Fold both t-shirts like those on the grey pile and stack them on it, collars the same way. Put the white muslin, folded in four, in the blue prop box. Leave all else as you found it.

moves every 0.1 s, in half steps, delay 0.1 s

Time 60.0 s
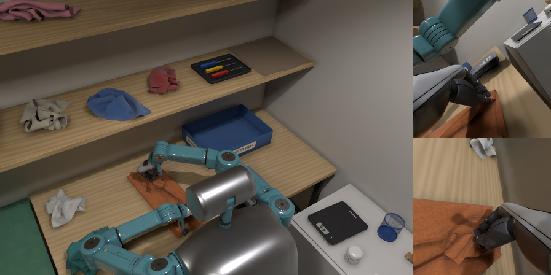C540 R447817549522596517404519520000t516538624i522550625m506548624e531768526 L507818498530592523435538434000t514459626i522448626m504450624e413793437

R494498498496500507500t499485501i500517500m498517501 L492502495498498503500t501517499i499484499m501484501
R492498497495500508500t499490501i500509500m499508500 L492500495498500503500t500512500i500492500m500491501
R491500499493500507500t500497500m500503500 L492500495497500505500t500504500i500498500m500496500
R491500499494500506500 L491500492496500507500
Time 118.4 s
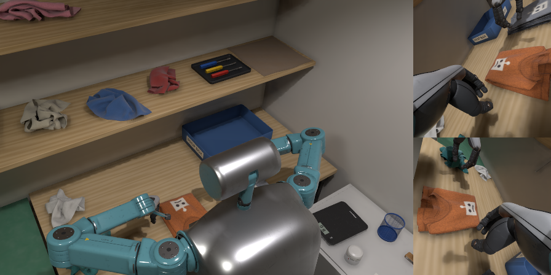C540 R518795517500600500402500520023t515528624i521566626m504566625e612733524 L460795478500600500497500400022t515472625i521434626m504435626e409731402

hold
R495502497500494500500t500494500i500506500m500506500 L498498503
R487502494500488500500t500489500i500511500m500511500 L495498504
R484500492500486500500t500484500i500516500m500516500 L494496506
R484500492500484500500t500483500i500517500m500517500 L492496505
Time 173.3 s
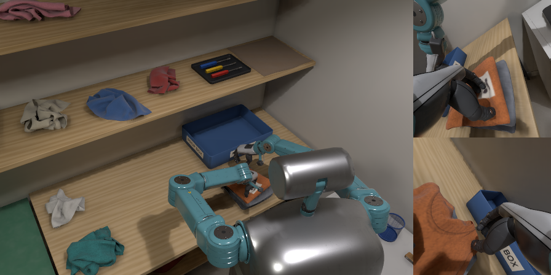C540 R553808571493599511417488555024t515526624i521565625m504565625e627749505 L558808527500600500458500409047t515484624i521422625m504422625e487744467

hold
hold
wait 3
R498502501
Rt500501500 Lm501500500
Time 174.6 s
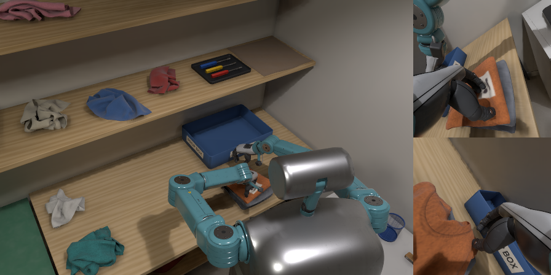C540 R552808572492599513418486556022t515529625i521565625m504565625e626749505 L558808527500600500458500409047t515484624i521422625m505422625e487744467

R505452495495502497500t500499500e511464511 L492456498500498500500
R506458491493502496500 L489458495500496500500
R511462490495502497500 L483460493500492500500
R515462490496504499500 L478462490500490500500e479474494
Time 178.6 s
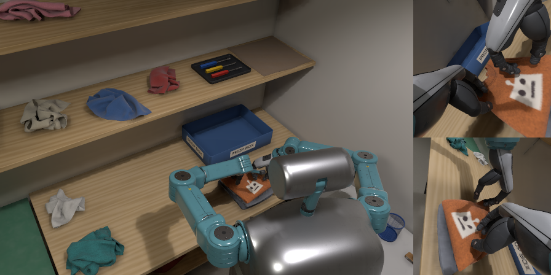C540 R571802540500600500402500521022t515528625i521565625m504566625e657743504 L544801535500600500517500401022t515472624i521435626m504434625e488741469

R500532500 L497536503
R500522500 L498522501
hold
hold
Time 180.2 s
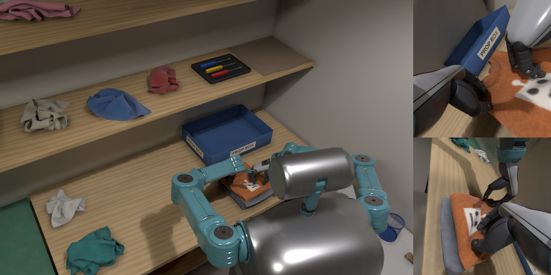C540 R571808540500600500402500521023t515528624i521566625m504566625e656746503 L537808544500600500517500401022t515472624i521436625m504434625e489744469

L484504521503500503500
L486504521503500503500i500497500
Rt500500499i500499499 L487502519503500503500
L487500519505500503500
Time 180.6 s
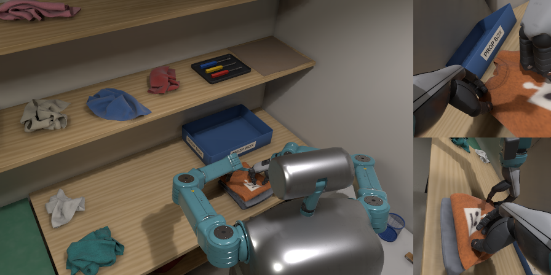C540 R571808540500600500402500521022t515528624i522566626m504566625e656746503 L534808548498600502517503401023t515472624i521434625m504434625e490744469

L486500521506500502500
L487502519504500501500
Rt500499501 L487502517503500503500i500501500
Rt500503500i499497500m500498500 L490500516505500503500t501500500
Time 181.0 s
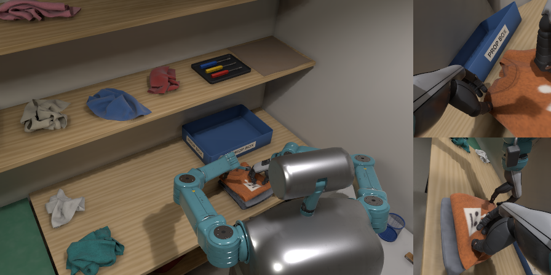C540 R571808540500600500402500521022t515528624i522565625m504565625e656746503 L531809552497600505517506402023t515472624i521433625m504434625e491744470

Rt501507499i499494499m500497499 L490500516
Rt501508498i499494498m500496499 L490500514504500501500
Rt500504499i500496499 L493500513
Rt499500500i500499500m500499500 L496500507
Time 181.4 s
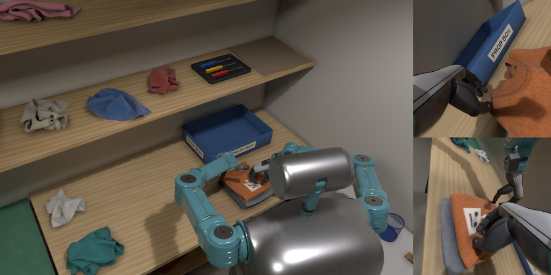C540 R571808540500600500402500521012t516534623i521560624m504562625e656746503 L528809555495600508516509402023t515472624i521434625m504434625e492745470

Rt499497501i500501501
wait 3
Rt500498500
R502488501i500501500 L500490500
R504466501t500498501e507478504 L499470498501500502500
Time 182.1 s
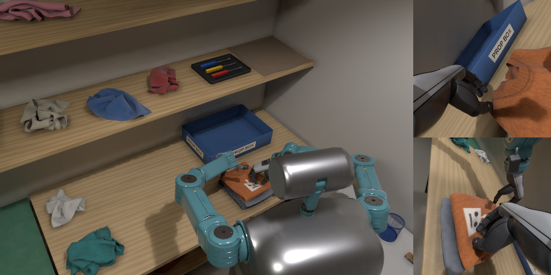C540 R571808540500600500402500521014t515532623i521561625m504562625e656746503 L528809556495600508516509402023t515472624i521434625m504434625e493745470

R505452503e512472503 L500456494
R507450504499502502500e514474502 L501454490500502500500
R510452503499506502500t500498500i500504500m500504500 L498454485498506499500e476468496
R514454504500514500500m500504501 L495456480496510499500e471466492
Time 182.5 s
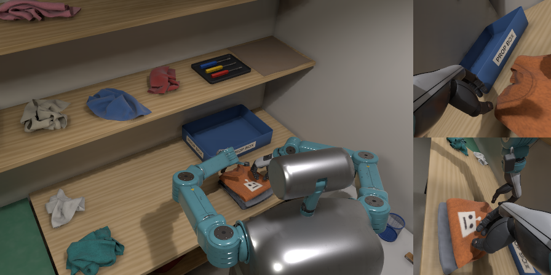C540 R572800540500600500402500522017t515530624i521562625m504562625e658741504 L528801555494599509516510402023t515472624i521434625m504434625e489741470

R515456504500518500500 L491456473496510499500
R519458505500520500500 L486456465494512498500
R521460506500520500500 L481456456494512498500
R525460507500520500500 L477458448497512497500
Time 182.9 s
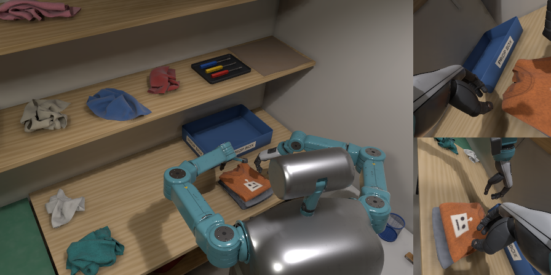C540 R575790541500600500406500533022t515528624i521565625m504565625e663736503 L526791549496600507508507401023t515472624i521434625m504434625e482734467

R530464506500520500500 L473462439497512497500
R531466506500520500500 L470464434494512498500
R535472507500520500500 L468470427494512498500
R535476509500520500500 L464474424494512498500e441478441
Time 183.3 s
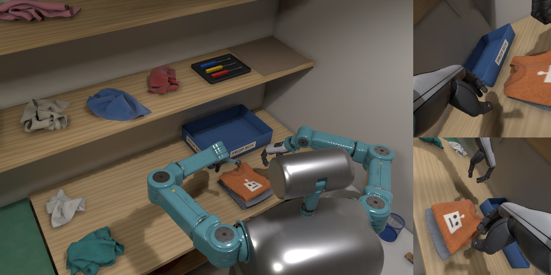C540 R582782543499600500412499547022t515528624i521566625m504566626e669732501 L521783536497600505499505400023t515472624i521434625m504434625e469730458

R535482507500518500500 L461480421494512498500e443480435
R535488507498518499500 L461486421494510498500e448488432
R535492507501516498500 L464492424496510499500e453494429
R531494506501514498500 L467496429496508499500e462496434
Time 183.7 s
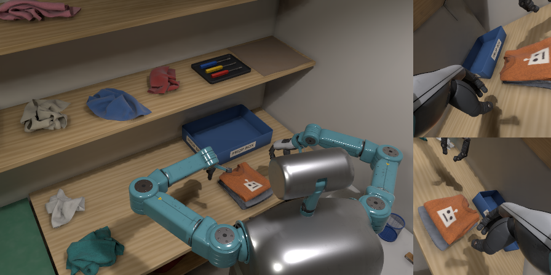C540 R589778544499600500419499559022t515528624i521566625m504566626e674730498 L513778520499600502491502400023t515472624i521434625m504434625e457727444

R524498504500510500500 L475498448496506499500e471496447
L488500476
hold
hold
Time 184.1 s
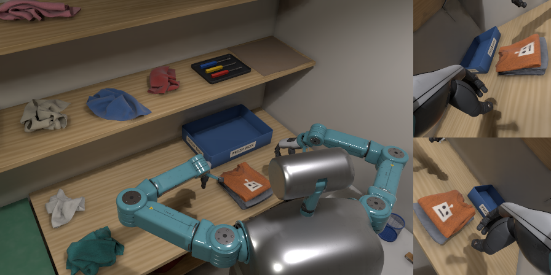C540 R594777545499600501424499565022t515528624i521566625m504566626e677730496 L508777508499600501486501401023t515472624i521434625m504434625e451726434

R500500500 L500500500
B500503501
B499509504
B499519508
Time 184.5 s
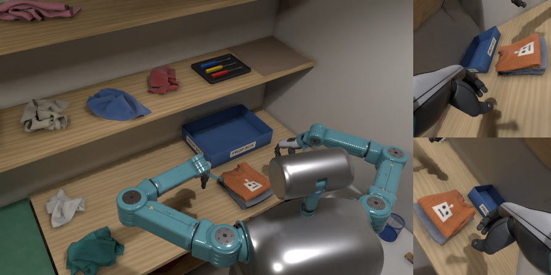C540 R594777545499600500424499564022t515528624i521566625m504566626e677730497 L508777508499600500487500401023t515472624i521434625m504434625e451726434

B498529513
B496538517
B495545520
B495552522
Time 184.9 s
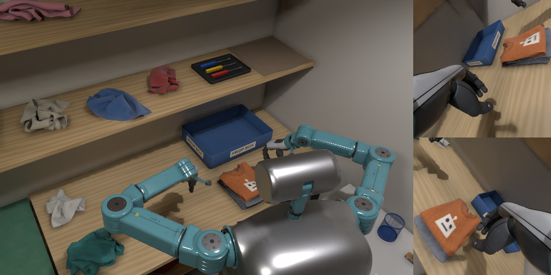C540 R577778542499600500421499562022t515528624i521566625m504566626e662730496 L493778502499600500490500400023t515472624i521434625m504434625e439726425

B495557525
B494562527
B493565529
B493566529
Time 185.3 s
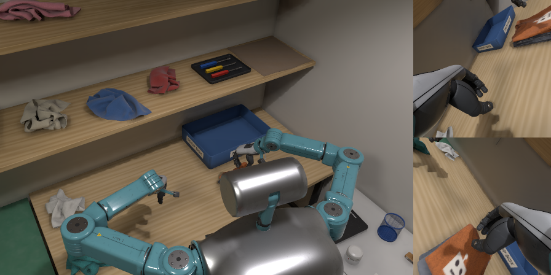C540 R543778532499600500417499555022t515528624i521566625m504566626e632730493 L462778486499600500498500400023t515472624i521434625m504434625e414726405

B493566529
B493565529
B493562528
B494558525
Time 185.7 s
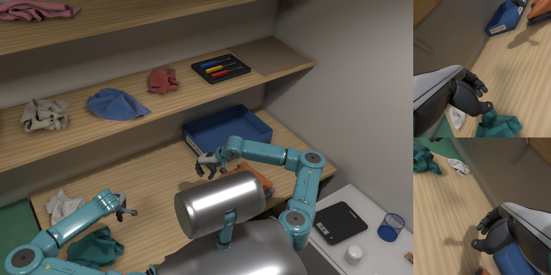C540 R504777517500600500412499548022t515528624i521566625m504566626e596730486 L427778463499600500507500400023t515472624i521434625m504434625e387726378

B495553523
L504500502500500500500 B496546520
L502500501 B497538517
B497529513
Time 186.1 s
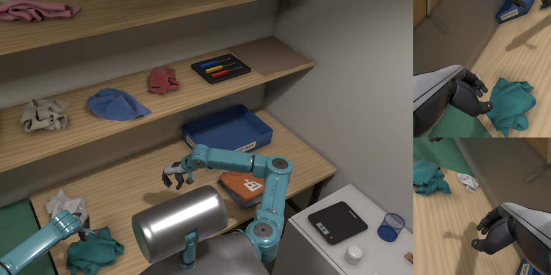C540 R474777502500600500409500541022t515528624i521566625m504566626e568730477 L401778443500600500514500401023t515472624i521434625m504434625e368726355

B498520509
B499510504
hold
hold
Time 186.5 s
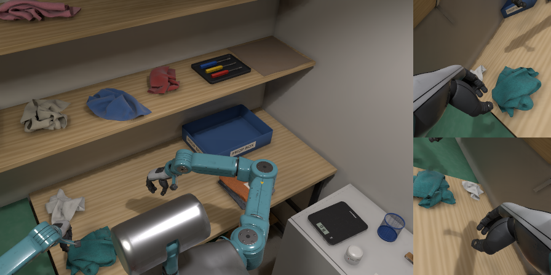C540 R462777495500600501408500539022t515528624i521566625m504566626e557730474 L391778434500600500517500401023t515472624i521434625m504434625e360726345

hold
hold
hold
hold
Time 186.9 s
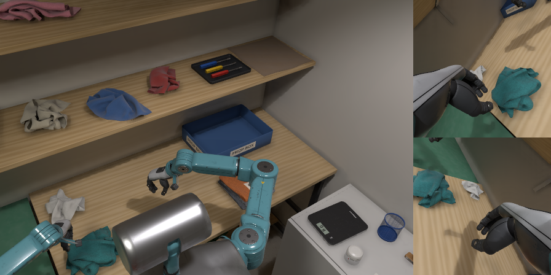C540 R463777495499600500408499539022t515528624i521566625m504566626e557730474 L392778434499600500517500401023t515472624i521434625m504434625e360726346

hold
R499506487501498503500t500494500i500506500m500506500
R494510475501494506500t500492500i500508500m500508500
R492514469500492507500
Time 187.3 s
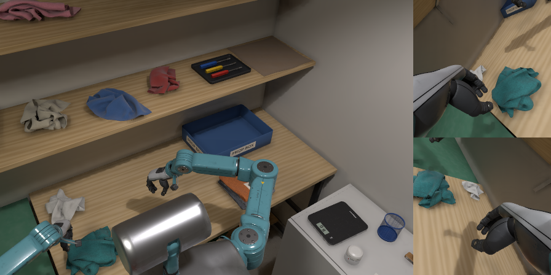C540 R462778494499600500408499538025t515527624i521567625m504567626e557730474 L391778434499600500517500401023t515472624i521434625m504434625e360726346

R491516466499492509500
R489518465501492510500
R489518465501490510500
R487520461501490510500
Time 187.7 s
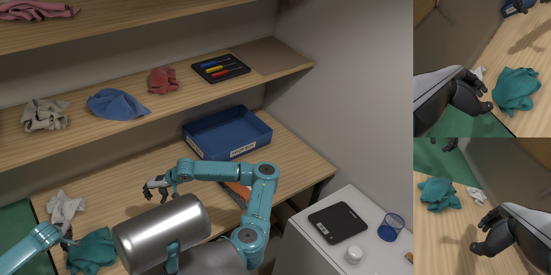C540 R460781487492600501406493532038t515520624i521573625m504573626e559733473 L391778434499600500517500401023t515472624i521434625m504434625e360726346

R485520460501490510500
R485522460501490510500
R484524459502488511500
R481526459501488513500
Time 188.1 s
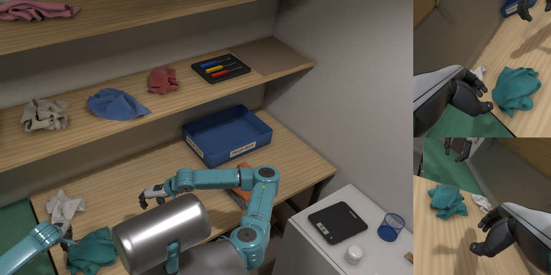C540 R457785479485599501404486525038t515520624i521573625m504573626e560736472 L391778434499600500517500401023t515472624i521434625m504434625e360726346

R480526461501488513500
R479528463501488513500
R478528464501488513500
R476528463501490513500
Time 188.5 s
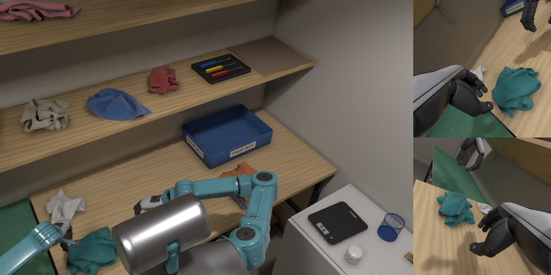C540 R452791470476597500404476516038t515520624i521573625m504573626e559742471 L391778434499600500517500401023t515472624i521434625m504434625e360726346

R475528465501490513500
R472528466500492514500
R471530467502492515500
R471530467504494517500
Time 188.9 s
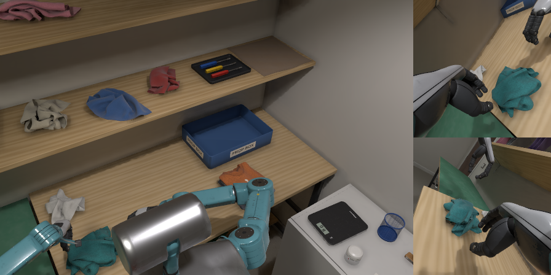C540 R446797463467594499406467509038t515520624i521573625m504573626e556749470 L391778434499600500517500401023t515472624i521434625m504434625e360726346

R469530466504494517500
R470530469502494515500
R469530473502494515500
R470530476502494515500
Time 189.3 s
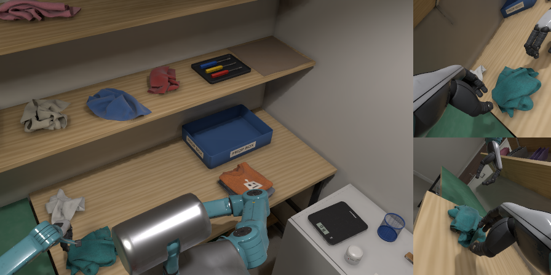C540 R440803456456590499410456504038t515520624i521573625m504573626e553760466 L391778434499600500517500401023t515472624i521434625m504434625e360726346

R471530479502496515500
R471528482503496514500
R473528487504496512500
R474528493502496508500
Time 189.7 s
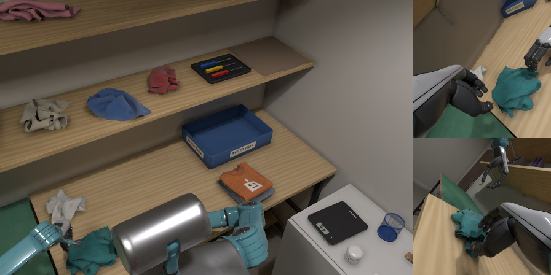C540 R433809451447585499415447500038t515520624i521573625m504573626e550770461 L391778434499600500517500401023t515472624i521434625m504434625e360726346

R474526496
R477524499
R480522502
R487514501
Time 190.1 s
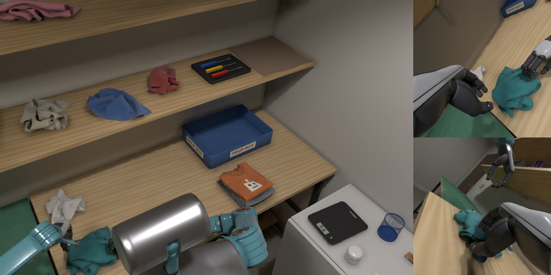C540 R427815450443582498418443498038t515520624i521573625m504573626e544774459 L391778434499600500517500401023t515472624i521434625m504434625e360726346

hold
hold
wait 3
R503500499
hold
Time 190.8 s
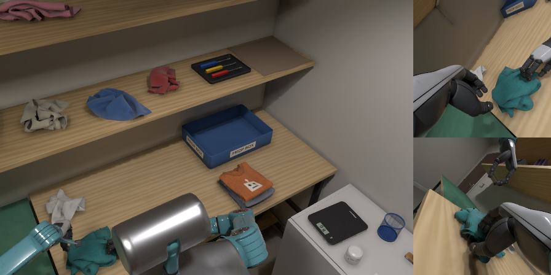C540 R426817450444583498418444498038t515520624i521573625m504573626e543775458 L391778434499600500517500401023t515472624i521434625m504434625e360726346

R502500501
hold
hold
R500496500500500507500t500497500i500503500m500503499
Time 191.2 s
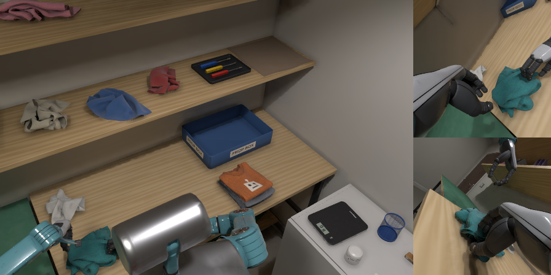C540 R426817450444583498417444498038t515520624i521573625m504573626e543775458 L391778434499600500517500401023t515472624i521434625m504434625e360726346

R498492499501502517500t500492500i500508500m500508499
R497492498499502523500m500508500
R494494498499500523500
R490498501500500522500
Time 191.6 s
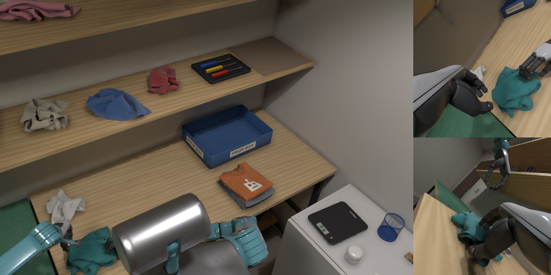C540 R425815450434575498425434499052t514513624i521581625m504581625e545779454 L392778434499600500517500401023t515472624i521434625m504434625e360726346

R486500500501500517500
R482500498500502512500
R479500499500502507500
R479502499500500504500
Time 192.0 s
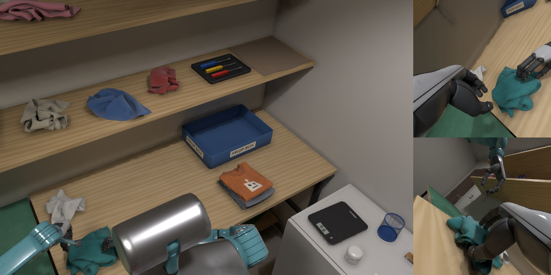C540 R422814450426567499433426499054t514513624i521581625m504582625e543784449 L391778434499600500517500401023t515472624i521434625m504434625e360726346

R481500500
R483502501
R486502500
hold
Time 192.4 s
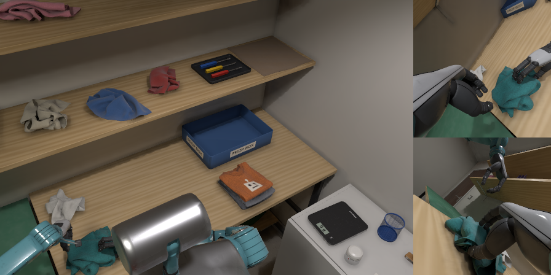C540 R418815450425566499434425499054t514512624i521581625m504582625e539785448 L391778434499600500517500401023t515472624i521434625m504434625e360726346

hold
R500500500
hold
Rt501504500i500497500m500497500
Rt501506500i500495500m500495500
Rm500495500
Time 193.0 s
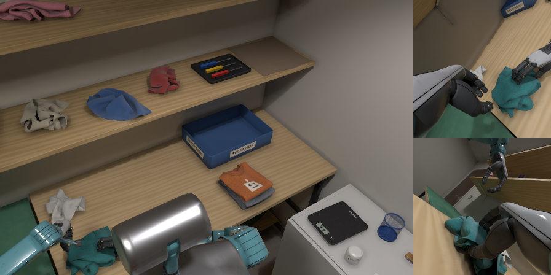C540 R417815450425566499434425499051t515514624i521580625m504580625e538785448 L391778434499600500517500401023t515472624i521434625m504434625e360726346

Rt500504500i500495500m500495500
Rt500504500i500496500m500495500
Ri500496500m500495500
Rt500503500i500496500m500495500
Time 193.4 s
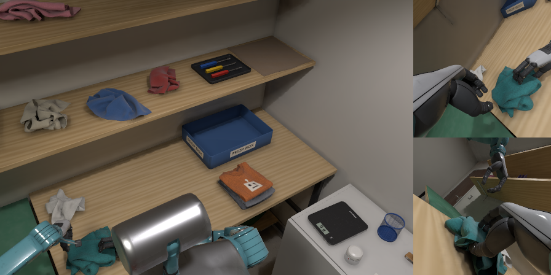C540 R417815450425566499434425499039t515520624i521574625m504574625e538785448 L391778434499600500517500401023t515472624i521434625m504434625e360726346

Rt500504500i500496500m500495500
Ri500496500m500495500
Rt500504500i500496500m500495500
Rt500504500i500496500m500495500
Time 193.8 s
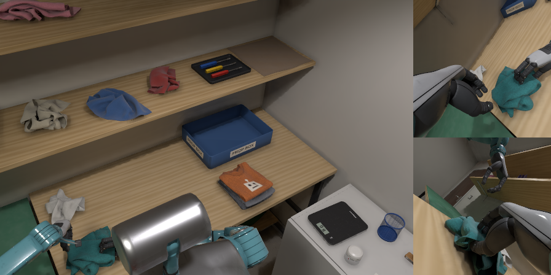C540 R417815450425566499434425499030t515523624i521569625m504568625e538785448 L391778434499600500517500401023t515472624i521434625m504434625e360726346

Rt500504500i500496500m500495500
Rt500504500i500496500m500495500
Rt500504500i500496500m500495500
Rt500505500i500496500m500495500
